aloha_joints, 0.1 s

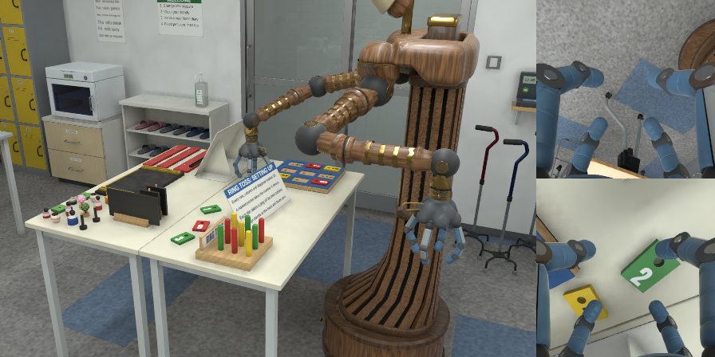R joints 19 75 -103 77 78 -74 45, 721 -12 827, -2 0 -100, 96 28 -2, 103, tips 0 -61 179, 61 0 179, 0 61 179, -61 0 179. L joints 71 80 92 105 -79 -91 -10, -225 738 995, 0 0 -100, 97 -23 -1, 80, tips 0 49 179, 49 0 179, 0 -50 179, -50 0 179. Torso joints 386. Base. Camera -314 2165 1755, 37 -85 -37, -92 -40 1
[1.243, 1.389, 1.609, 1.841, -1.382, -1.581, -0.172, 0.41, 0.000, 0.049, 0.179, 0.049, 0.000, 0.179, 0.000, -0.050, 0.179, -0.050, 0.000, 0.179, 0.328, 1.301, -1.804, 1.337, 1.366, -1.295, 0.784, 0.53, 0.000, -0.061, 0.179, 0.061, 0.000, 0.179, 0.000, 0.061, 0.179, -0.061, 0.000, 0.179, 0.386, 0.000, 0.000, 0.000]

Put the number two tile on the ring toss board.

[1.244, 1.390, 1.609, 1.842, -1.382, -1.582, -0.174, 0.41, 0.000, 0.049, 0.180, 0.049, 0.000, 0.179, 0.000, -0.049, 0.179, -0.049, 0.000, 0.179, 0.254, 1.289, -1.777, 1.225, 1.365, -1.283, 0.734, 0.52, 0.000, -0.061, 0.179, 0.061, 0.000, 0.179, 0.000, 0.061, 0.178, -0.061, 0.000, 0.179, 0.386, 0.000, 0.000, 0.000]
